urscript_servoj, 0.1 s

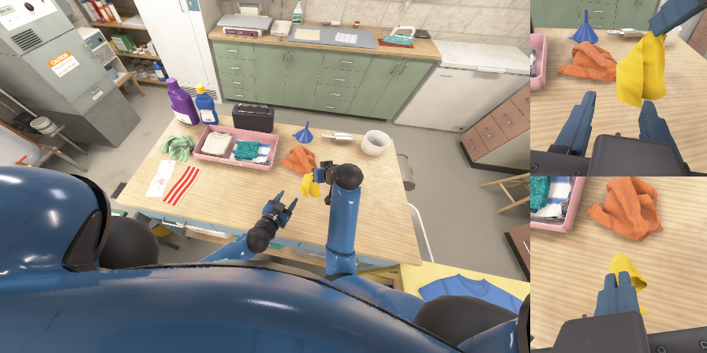R joints -11 5 129 6 -98 -7, 520 -106 257, 55 21 -81, 35 -94 0, 3. L joints -49 -25 125 -43 -41 45, 408 -12 208, 88 -34 -33, -36 -93 0, 50. Torso joints 839. Base. Camera 98 15 850, 52 11 -85, 21 -98 0
servoj([-0.1970, 0.0819, 2.2497, 0.0968, -1.7031, -0.1159]) # right
rq_move(247) # right
servoj([-0.8573, -0.4322, 2.1897, -0.7534, -0.7087, 0.7871]) # left
rq_move(119) # left
set_torso([0.839])
set_base([0.000, 0.000, 0.0000])

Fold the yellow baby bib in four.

servoj([-0.2062, 0.1220, 2.2605, 0.0973, -1.7489, -0.1106]) # right
rq_move(241) # right
servoj([-0.9174, -0.3941, 2.1634, -0.8392, -0.7751, 0.8741]) # left
set_base([0.000, 0.000, 0.0003])
